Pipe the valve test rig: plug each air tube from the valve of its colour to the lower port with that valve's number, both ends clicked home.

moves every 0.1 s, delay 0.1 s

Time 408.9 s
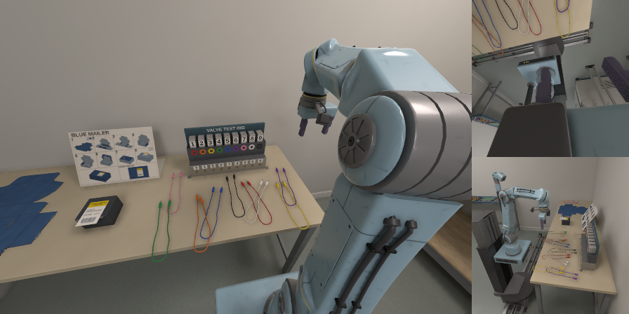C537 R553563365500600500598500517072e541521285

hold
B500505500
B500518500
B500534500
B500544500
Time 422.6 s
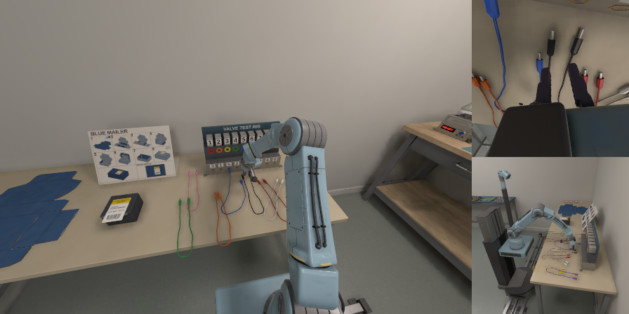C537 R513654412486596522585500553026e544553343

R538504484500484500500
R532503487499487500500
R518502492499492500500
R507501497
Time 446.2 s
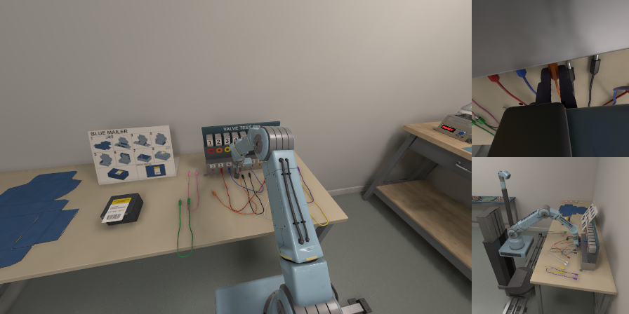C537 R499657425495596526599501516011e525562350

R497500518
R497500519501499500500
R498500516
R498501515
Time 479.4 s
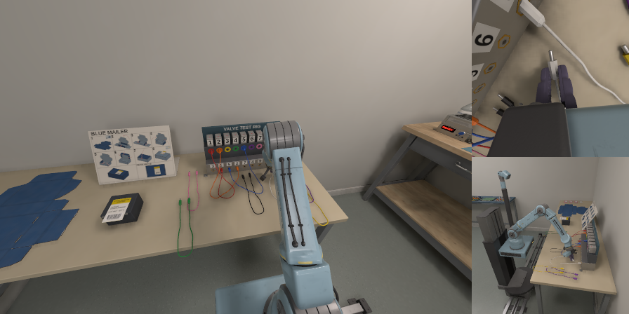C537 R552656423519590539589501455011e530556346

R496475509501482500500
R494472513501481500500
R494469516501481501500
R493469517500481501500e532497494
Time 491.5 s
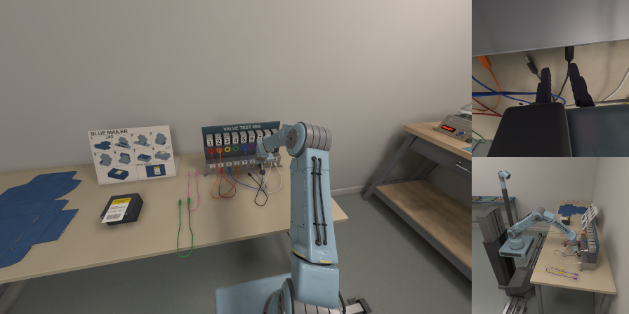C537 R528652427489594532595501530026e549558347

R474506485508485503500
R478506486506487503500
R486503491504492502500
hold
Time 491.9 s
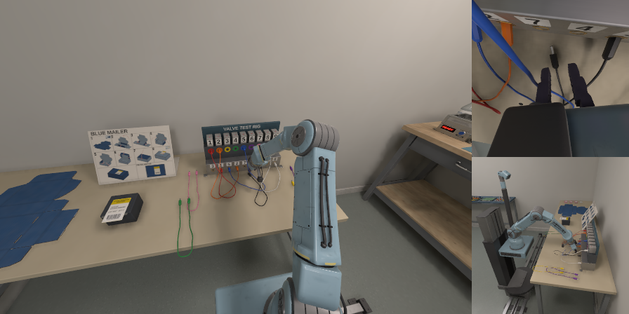C537 R518655421478590538587501549026e551556345

hold
hold
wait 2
R500501501
hold
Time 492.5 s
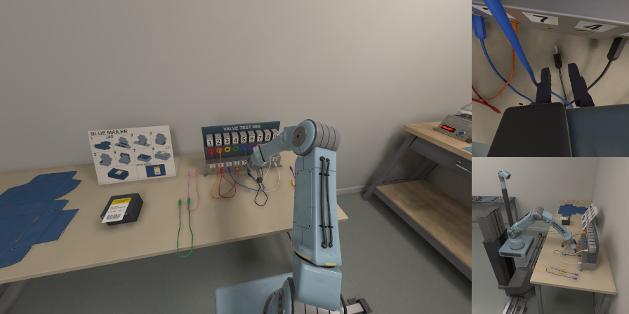C537 R517655420478590538587500550026e552556345

R500501500
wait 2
R499513502500499500500
R498524504
R499526505500499500500
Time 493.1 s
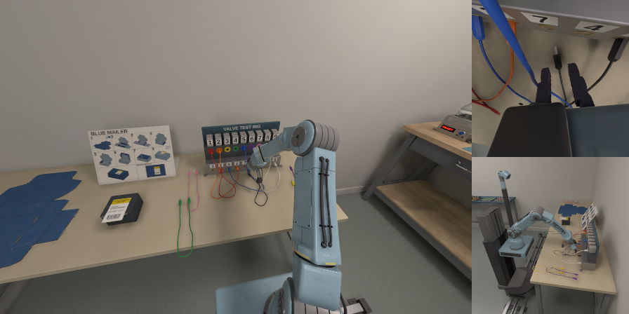C537 R517657421477590538586500550026e552557346

R502517503
R502509501
hold
hold
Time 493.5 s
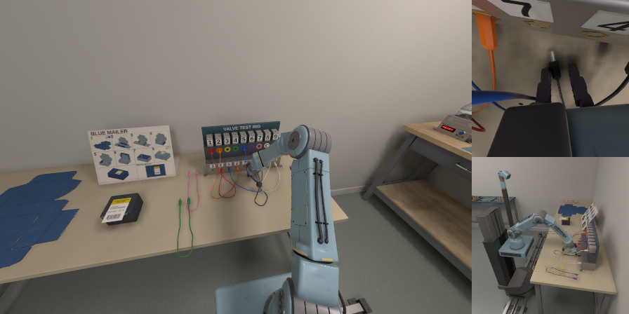C537 R517665422477590538586500551026e551562350

R500501500
R500501500499500500474
hold
hold
hold
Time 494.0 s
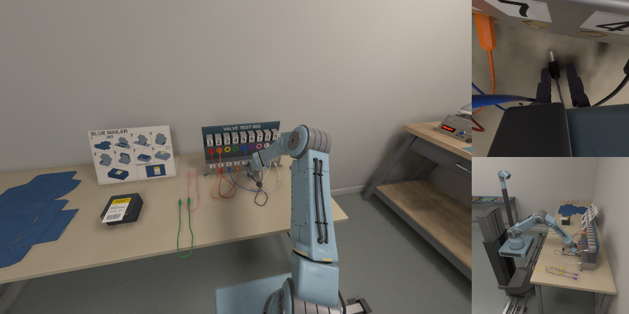C537 R518665422478590538586500551018e551562350

hold
hold
R500499500
R503488497
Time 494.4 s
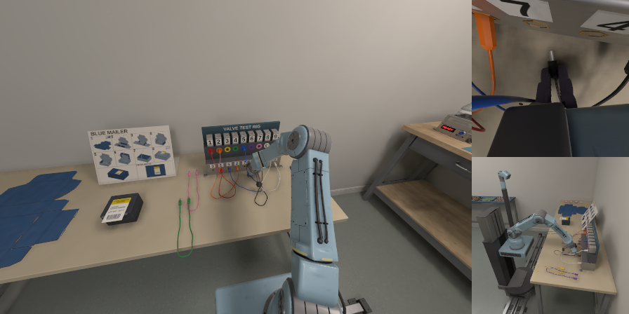C537 R517665422477590538586500551012e551562350

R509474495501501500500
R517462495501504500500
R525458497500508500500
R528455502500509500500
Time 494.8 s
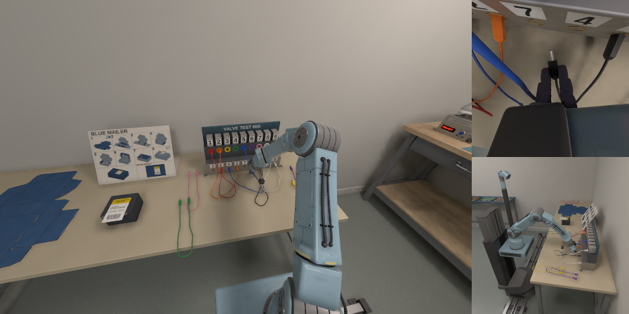C537 R521655420478590539587500549011e554556344

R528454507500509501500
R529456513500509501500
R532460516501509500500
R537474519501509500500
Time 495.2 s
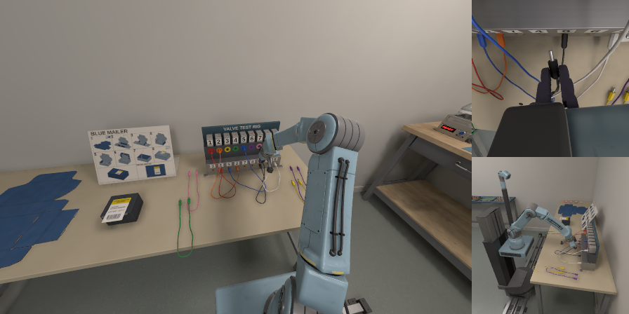C537 R534635423483589542593501536013e558547335

R544487522500510500500
R545497528500511500500
R538502533501509500500
R521506532501505500500
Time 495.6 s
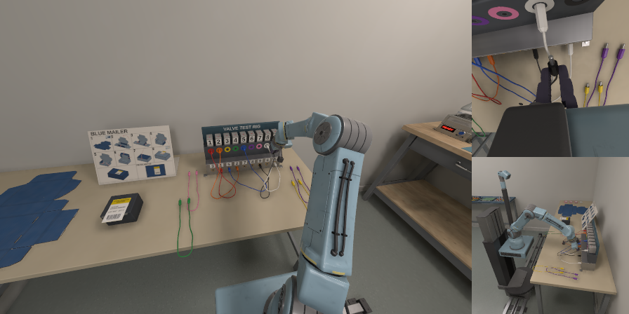C537 R551628433490589544598501522012e562550337

R507507526
R500505515
R500502505
hold
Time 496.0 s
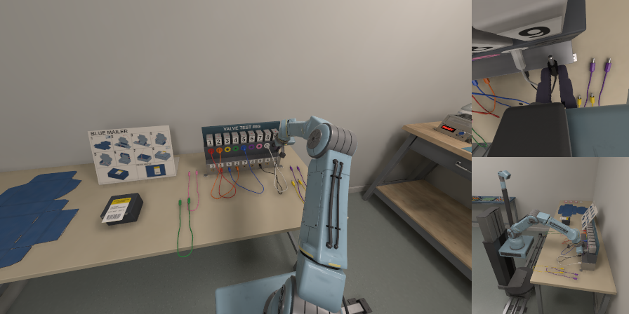C537 R557630444491589545598501517011e563559344

hold
hold
R502514502499501500500e503508505
R504527504498502499500e504515511
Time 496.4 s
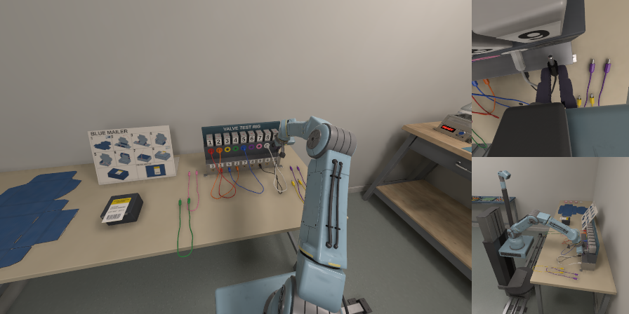C537 R557630444492589545598501517011e563559345

R503531504e503516511
R501524502e501512508
R500514501500500500500
hold
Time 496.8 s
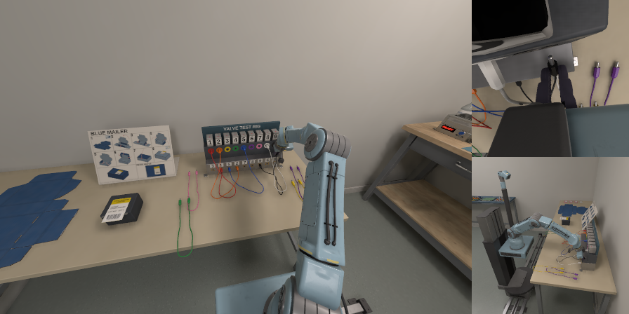C537 R558642445493590544599500516011e565565349

hold
hold
R500505501500500500510
R501506501
R501506501
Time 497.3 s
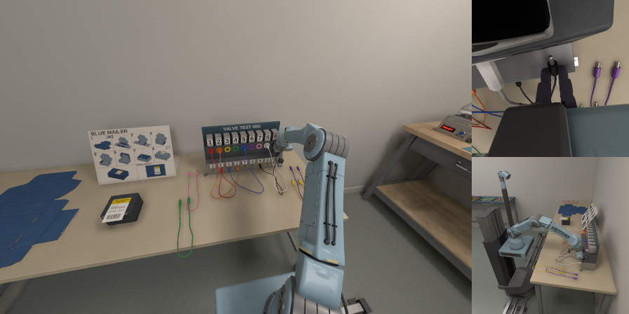C537 R558642446493590544599500516013e564565349

R500502500
hold
R500501500500500500490
hold
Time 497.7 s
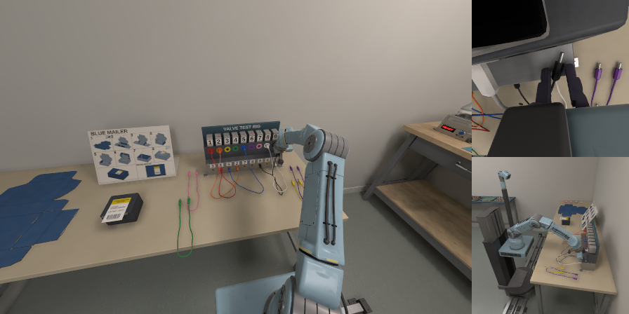C537 R558643446493590544599500516022e565566349

hold
hold
R500501500499500500497
hold
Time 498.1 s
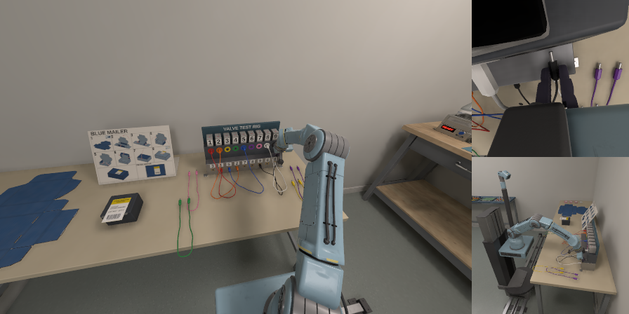C537 R558643446493590544599500516013e565566349

R500501500500500500496
R500501500500500500508
R500501500500500500490
hold
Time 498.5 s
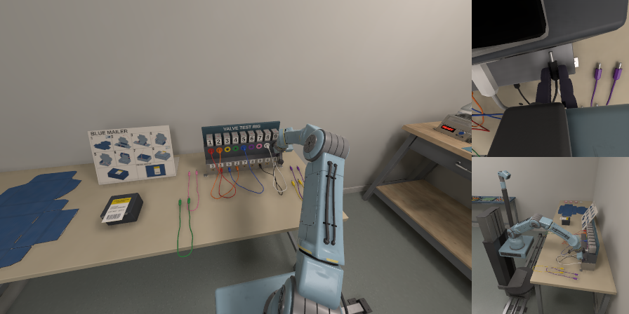C537 R558643446493590543599500516012e565566349

hold
hold
R500499499
R500492498500499500500
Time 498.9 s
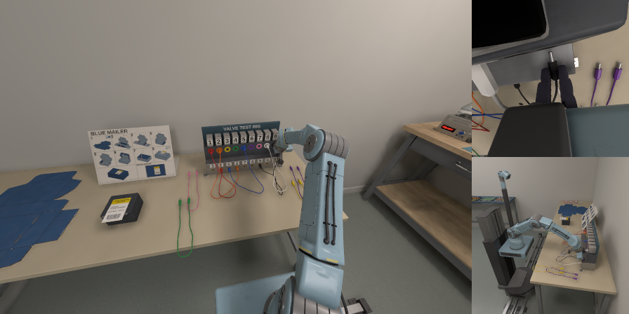C537 R558643446493590544599500516012e565566349

R500483497501499501500
R499477495
R498475495501499500500
R496476498
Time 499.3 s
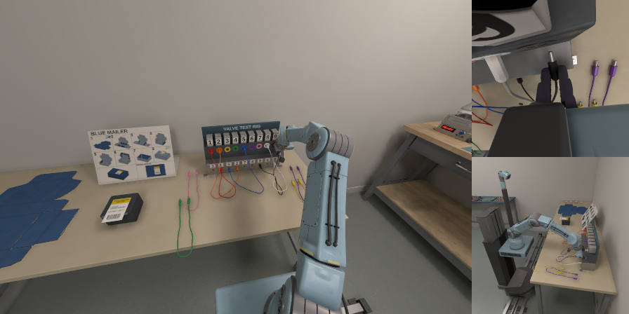C537 R558638444492589544599501516011e565562347

R497483501
R498491503
hold
hold
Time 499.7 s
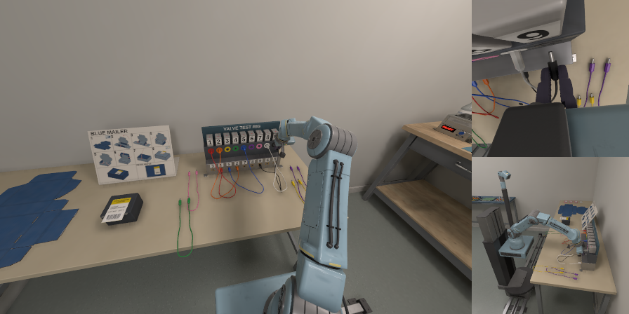C537 R557630444492589545598500517011e564559345

hold
R499501502
R498501504
R498501506
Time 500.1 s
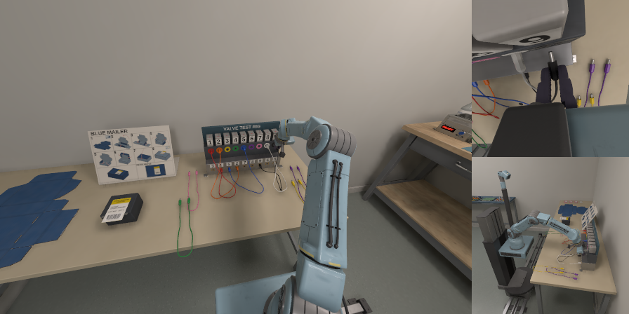C537 R556630445492589545598500517011e564560345

R499500507
R499500508
R499500508
hold
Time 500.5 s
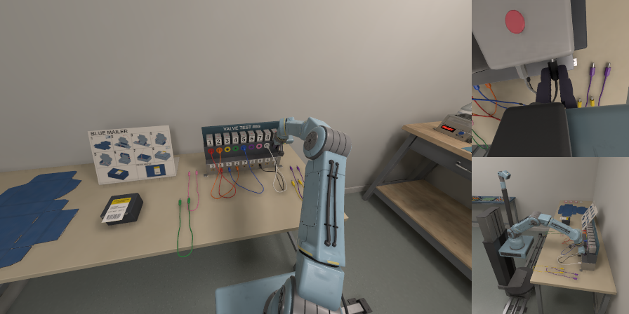C537 R556630447492589545599501517011e563562347

hold
hold
R498501507
R497501512
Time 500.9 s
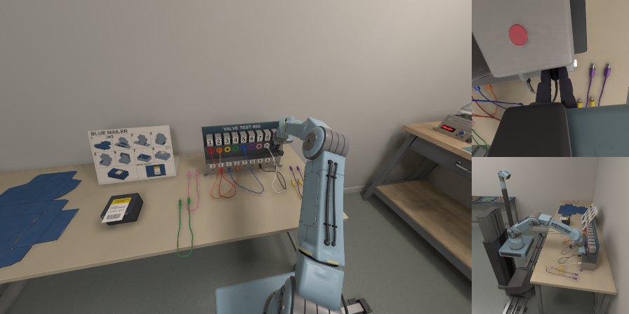C537 R556630448492589544599501517011e563563348

R497501515
R496501518
R497501516
hold
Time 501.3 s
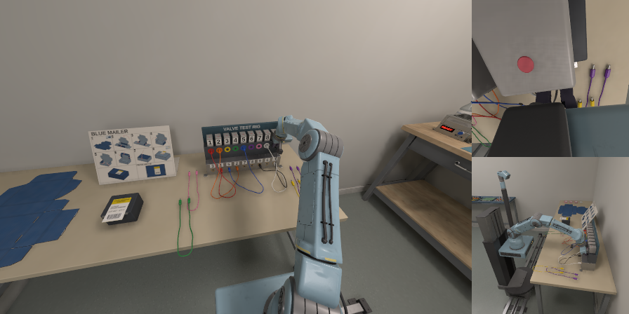C537 R555630451492590542599501517011e561566352

hold
R499501507
R500501500
R500501498
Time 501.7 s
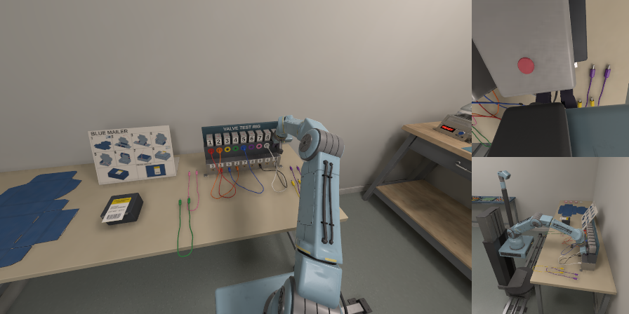C537 R556630450492590543599501517011e561565350

hold
hold
R500500498500500500514
hold
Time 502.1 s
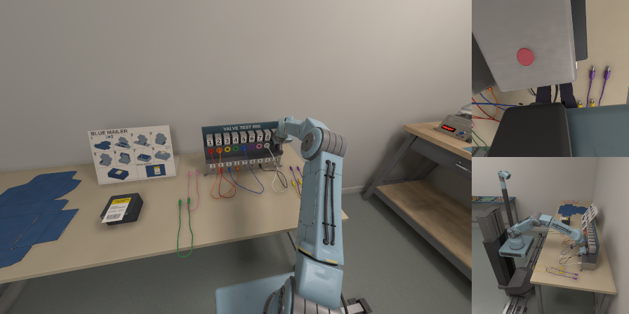C537 R556630450492589545599500517012e562564349

hold
hold
R501499499
R502489494
R508480488499501500500
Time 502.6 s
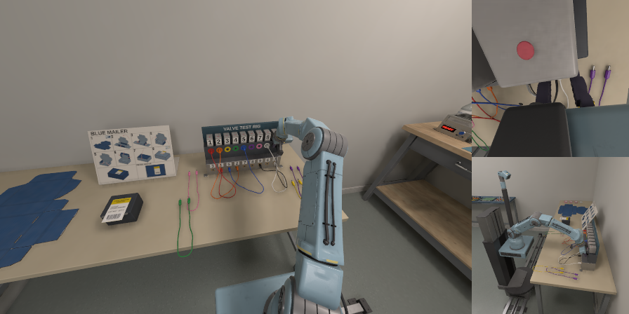C537 R556630449492589545599500517026e562563348

R524489484496502500500
R538508483493503499500
R541529485492504499500
R533540488492505499500
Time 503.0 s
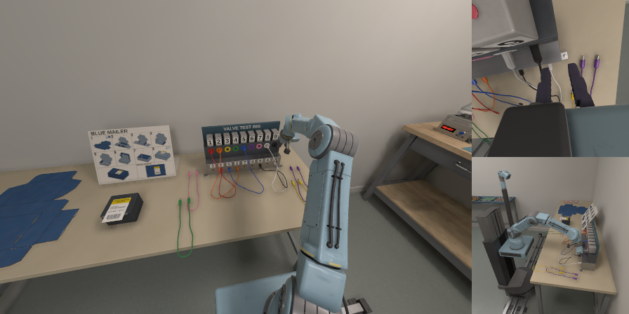C537 R565627443494591540599500514026e566560344

R528548490492504499500
R526548491493504499500
R523542492495503499500
R517535494496503499500
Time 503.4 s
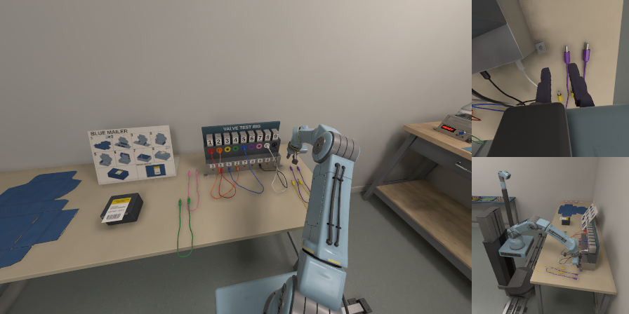C537 R578646438497595530600501508026e572568348

R509520496497502500500
hold
hold
R500500499
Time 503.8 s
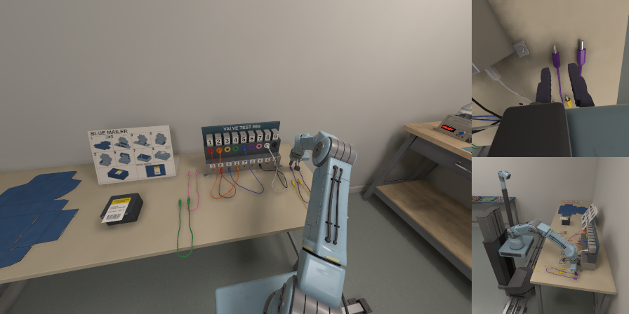C537 R583655437498597526600501505026e574573350

hold
R500502500
R499512502500502500500
R499523502500504500500
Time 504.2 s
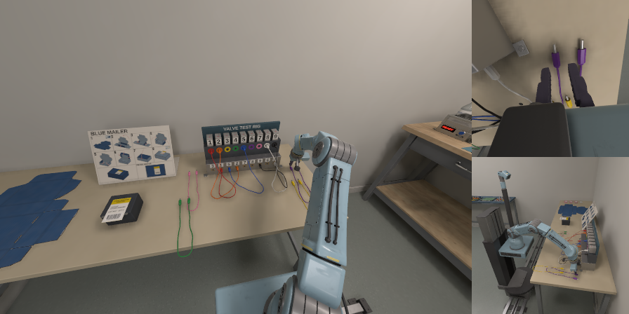C537 R583656437498597526600501505026e574573350

R501524502500504500500
R503518501
R502510500
hold
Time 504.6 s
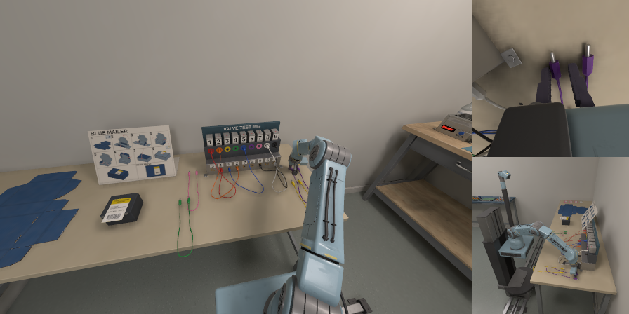C537 R583665437499597526600501500026e574578353

hold
R500501500500500500474
hold
hold
hold
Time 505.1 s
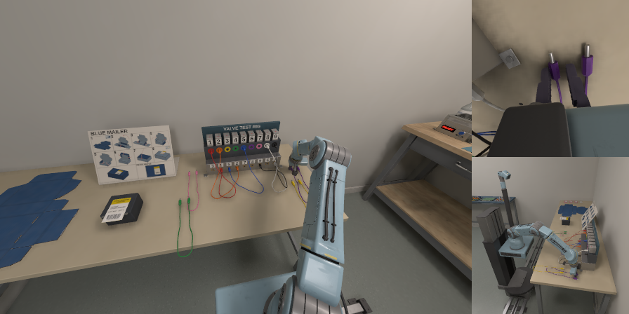C537 R584665437500596526600500500018e574578353

hold
hold
R499494498
R499482494e503486492
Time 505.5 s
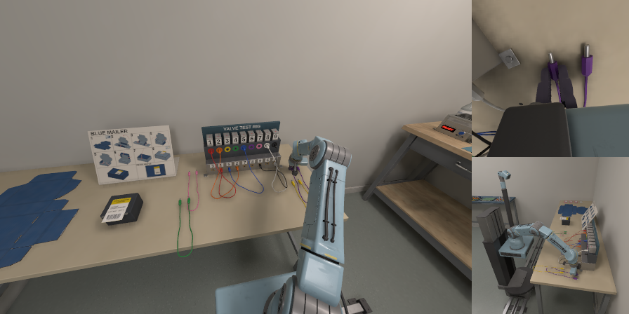C537 R584665437500596526600500500011e574578353

R495467493500499500500
R488458494500498500500
R481454496500497500500
R480452496500497500500
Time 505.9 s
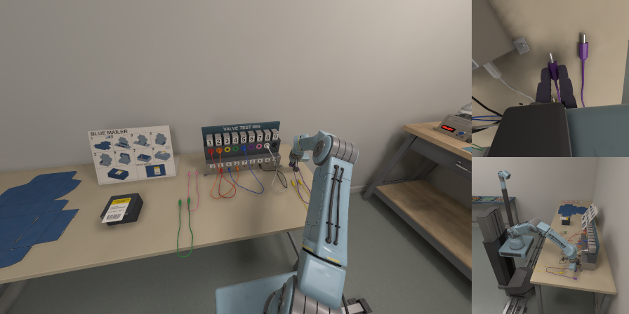C537 R581653435499596526600501502011e573569349

R478451496500497500500
R477454495500497500500
R472459494500497500500
R463468493500496500500
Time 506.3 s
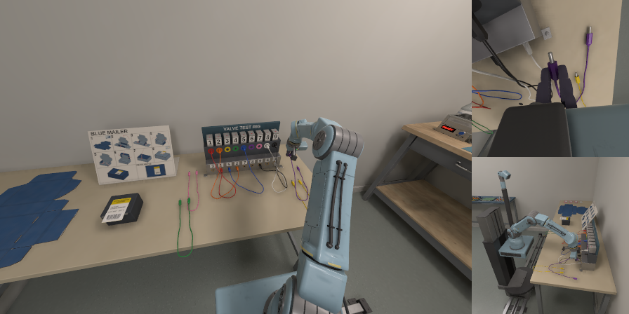C537 R572632433498596527600500506011e567558343

R455481492500496500500
R451494490500497500500
R455510490500497500500
R461526492500497500500e488501504
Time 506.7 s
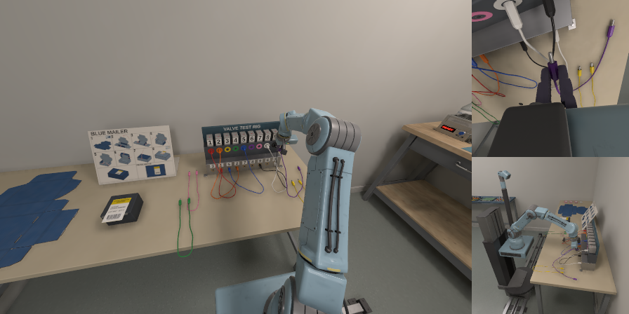C537 R553623429497596527599500511011e557550338

R471540495499497501500
R483548497500497501500
R497549501500498500500
R508548505
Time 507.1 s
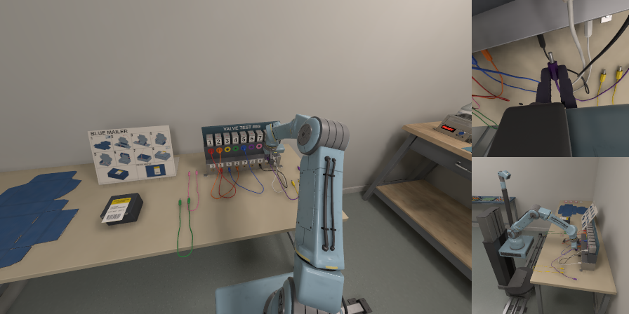C537 R541638426495596526599501516011e554553342

R514540509
R517529510
R513516509
hold
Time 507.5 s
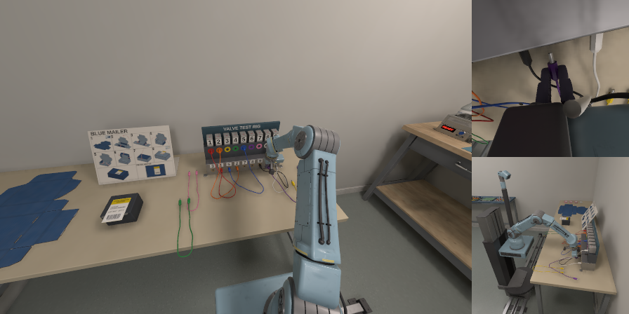C537 R545656430495596526599501516011e557563349

R501500501
hold
R500500500500499500500
hold
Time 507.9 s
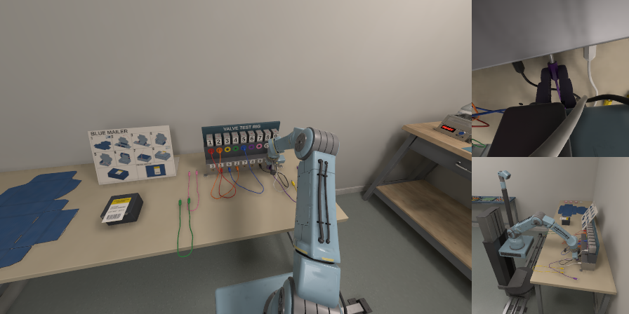C537 R547657431495596526599500516011e557564350

hold
R500500502
R499500504
R499500506
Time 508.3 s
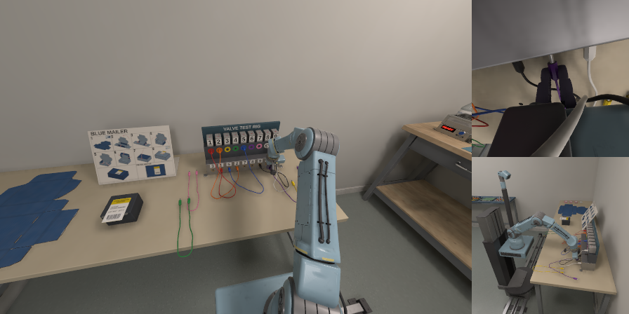C537 R547657431495596526599500517011e558565350

R499500508
R498500511
R497500514
R497500519
